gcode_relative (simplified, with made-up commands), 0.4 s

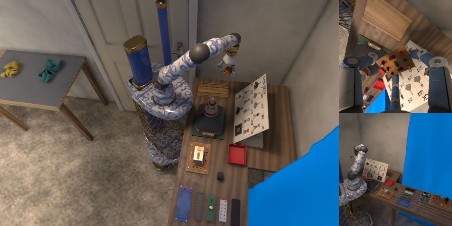R 233 423 292, 2 1 -100, 77 63 2, 67, tips 0 -40 147, 36 21 147, -37 21 147. Base. Camera 786 -461 1366, -45 30 -84, 65 75 -8

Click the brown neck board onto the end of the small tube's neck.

G91 G1 X20.7 Y-88.6 Z29.8 A0.0 B0.1 C-18.4 S64.6
